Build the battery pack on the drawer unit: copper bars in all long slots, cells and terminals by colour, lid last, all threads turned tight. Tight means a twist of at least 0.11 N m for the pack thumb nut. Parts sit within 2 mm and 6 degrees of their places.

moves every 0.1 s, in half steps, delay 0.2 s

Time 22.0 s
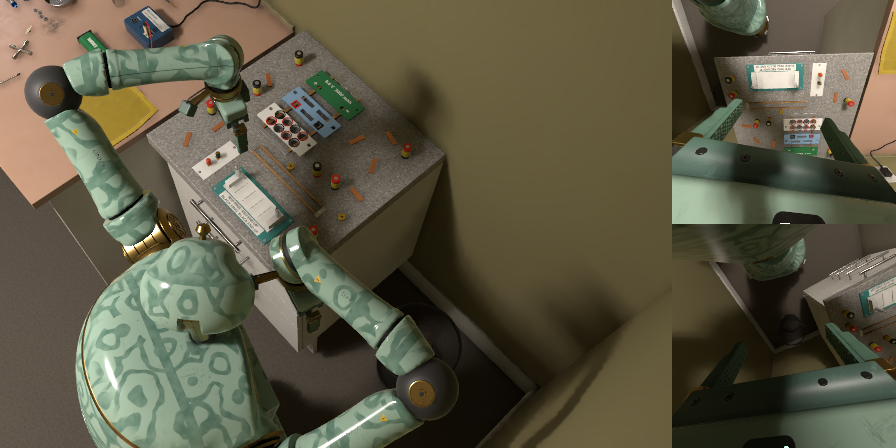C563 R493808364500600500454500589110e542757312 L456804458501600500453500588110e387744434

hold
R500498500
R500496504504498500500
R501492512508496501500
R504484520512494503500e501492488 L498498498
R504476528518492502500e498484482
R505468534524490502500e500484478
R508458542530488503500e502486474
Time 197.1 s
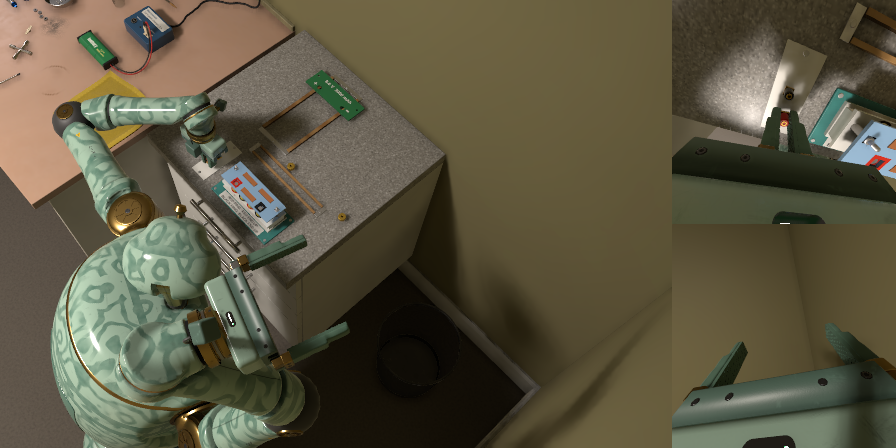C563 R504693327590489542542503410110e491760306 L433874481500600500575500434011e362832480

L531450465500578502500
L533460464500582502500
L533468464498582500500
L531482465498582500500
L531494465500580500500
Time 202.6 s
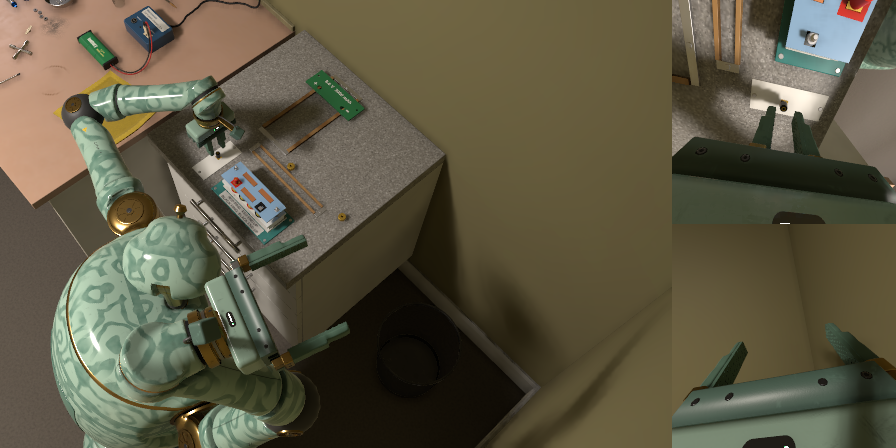C563 R504693327590489542542503410110e491760306 L437869487500600500426500432024e367829483

L500532498
L500514498
hold
hold
L500498500
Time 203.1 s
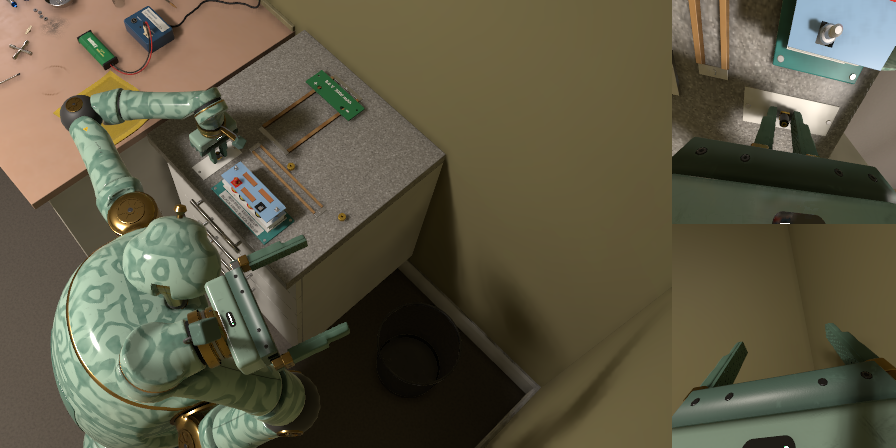C563 R503693326590489542543503410110e491760306 L438878487500600500426500432021e366830483

L500494498500500500495
hold
hold
hold
L498498500500500500493
hold
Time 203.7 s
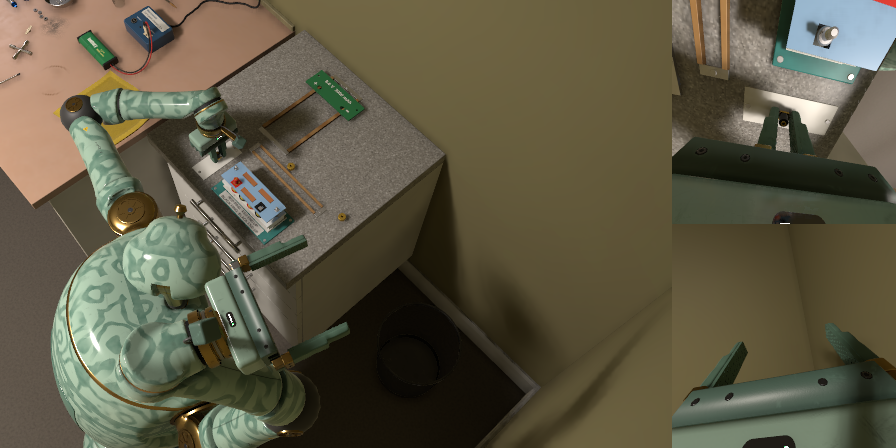C563 R504693326590489542542503410110e491760306 L438878487500600500426500432016e366830483

L500500500500498500497
L500500500
L500496500500500500497
L501482496500500500497
L505462491500500500497
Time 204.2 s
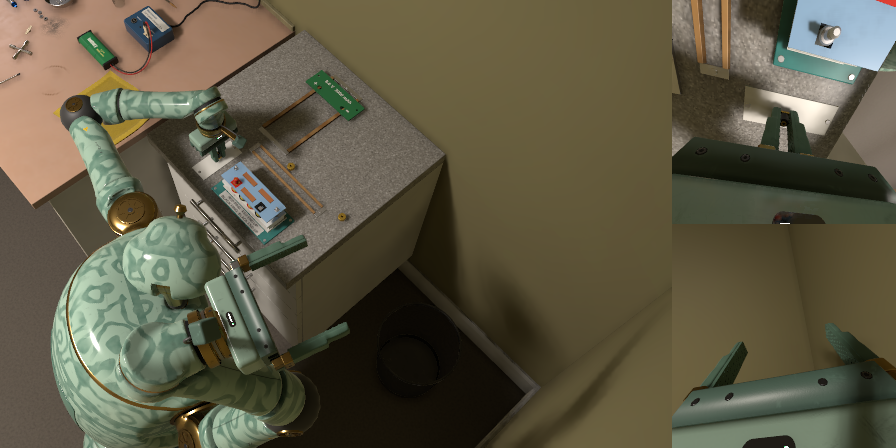C563 R504693326590489542542503410110e491760306 L438878487500600500427500432011e366830483

L518430473500500500497
L533408452500500500497
L548414431500500500497
L559434415500500500497
L564464407500500500497
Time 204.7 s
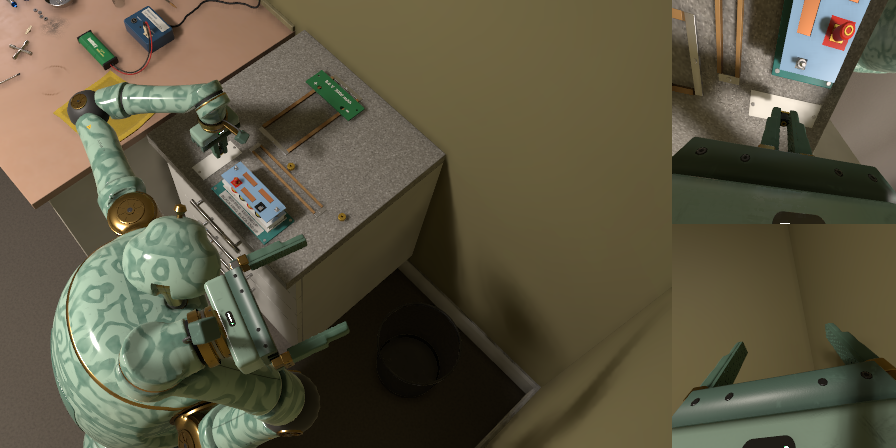C563 R503693327590489542542503410110e491760306 L442864481500600500427500432011e372828486

L563488403500500500497e609478525
L563500403498500500497e612476514
L562502407498500498497
L554512420498500498497
L541522439498500498497
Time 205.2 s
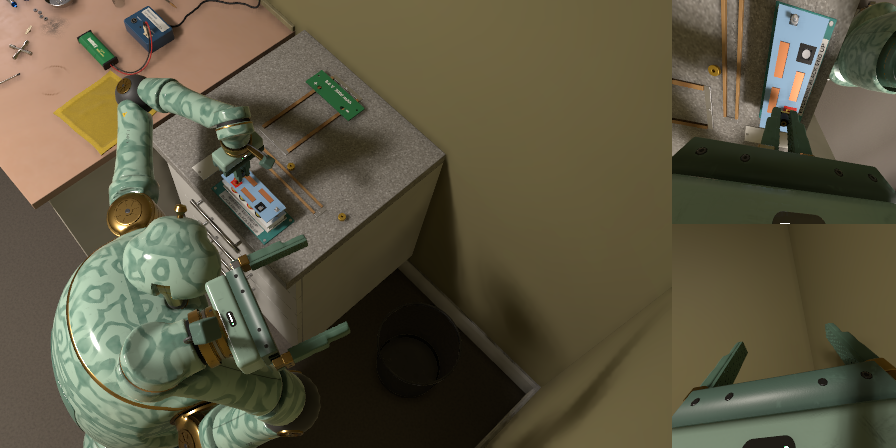C563 R504693327590489542542503410110e491760306 L458855457499600501427500432011e400823493

L523528464498500498497
L509528482500500500497
L503518493500500500504
hold
hold
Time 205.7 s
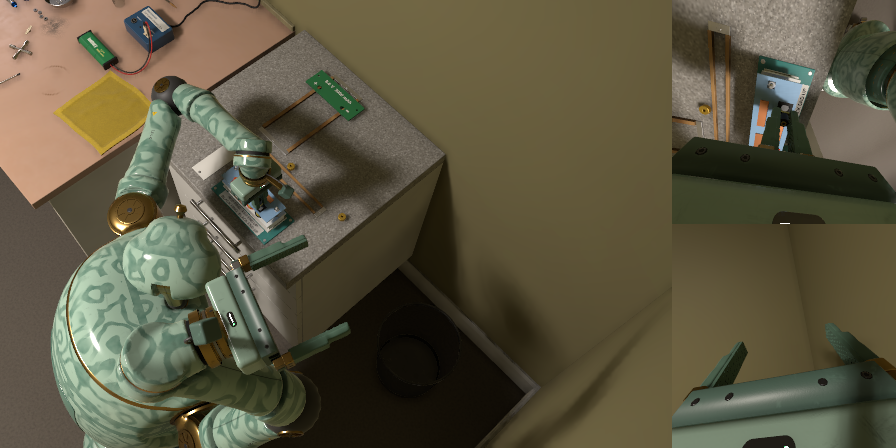C563 R504693327590489542542503410110e491760306 L467861444500600500427500432011e418824493

hold
L500502498484502499500
L502506498469502499500
L500506500478500500500
L500506500492500499500
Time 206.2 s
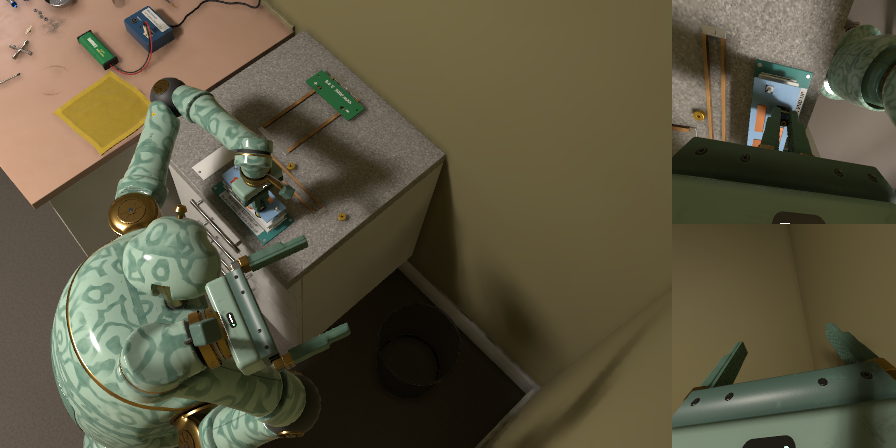C563 R504693326590489542542504410110e491760306 L468862443500600492426495433011e416825493

L500504500
L499502504502500500500
L499502504508500501500
L498504502516500501500
L500504500520498501500
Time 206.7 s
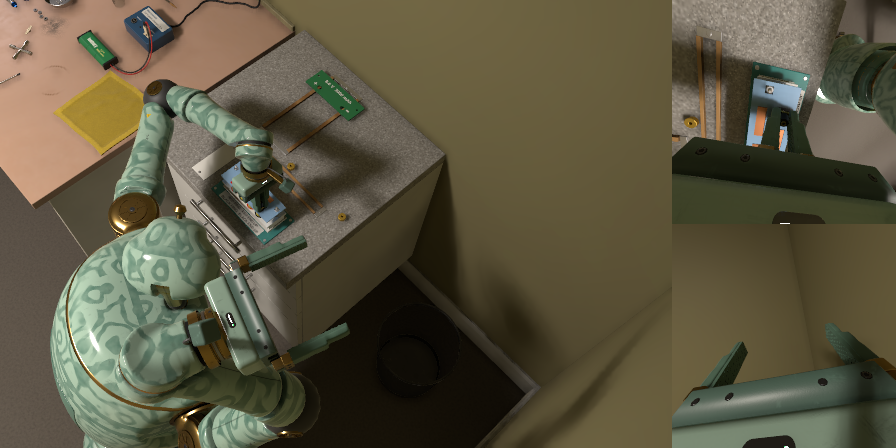C563 R503693326590489542542504410110e491760306 L468863444501599486426491433011e412828494

L500504500518500499500
L500502500510500500500
L500500500504500499500
hold
L500500500
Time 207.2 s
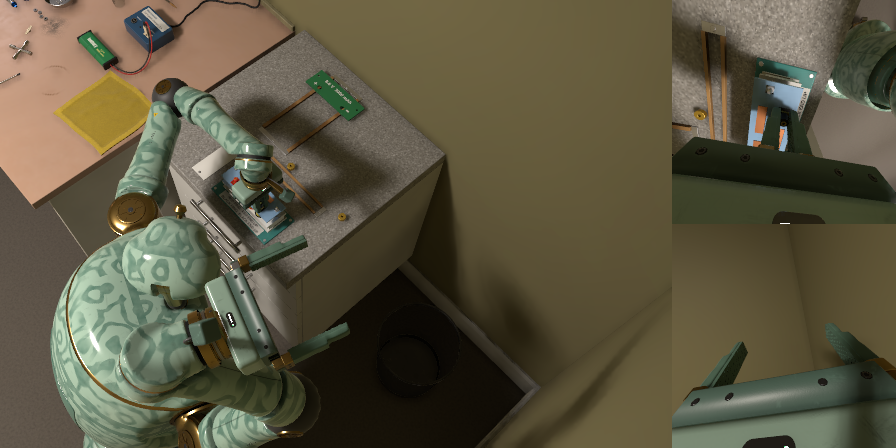C563 R504693326590489542542504410110e491760306 L467864444500600500427500432011e417825493

L500500500500500500510
L500500500500500500506
hold
hold
L500498500
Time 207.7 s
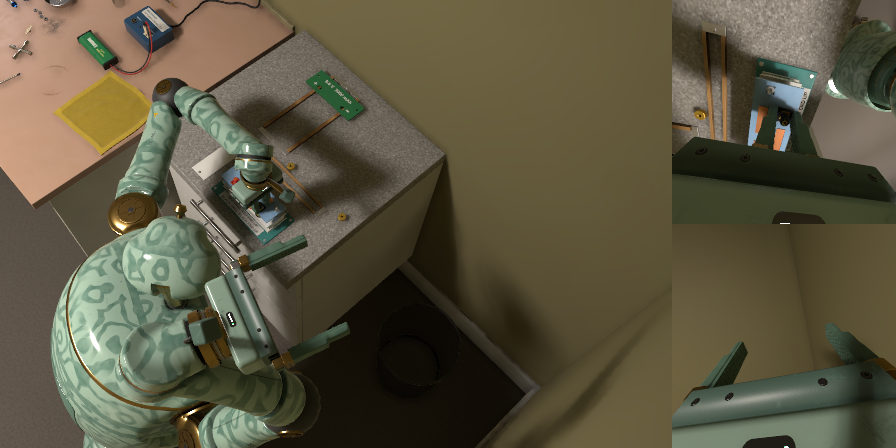C563 R504693326590489542542503410110e491760306 L468864444500600500427500432017e417825493

L500484498
L498468498
L498462498
L500466502
L508480511
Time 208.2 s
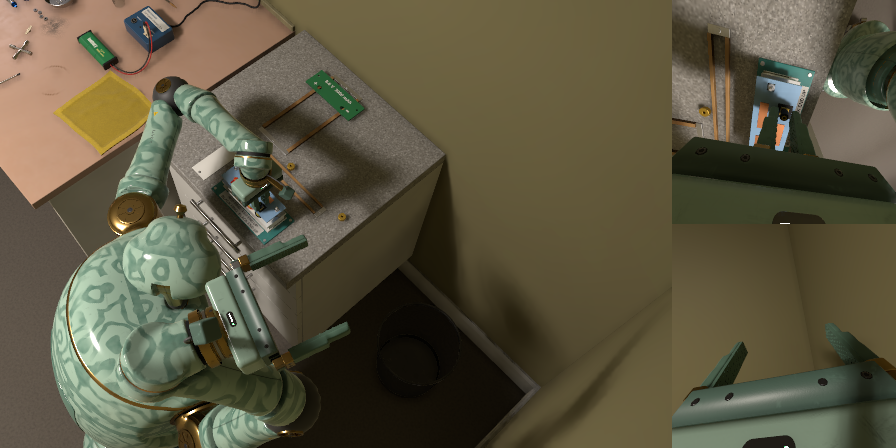C563 R504693326590489542542503410110e491760306 L468859444500600500427500432017e418824493

L518494523500498502540
L534500547500496502540
L547500567502496500538
L558498580502496498500
L563500587502494498500
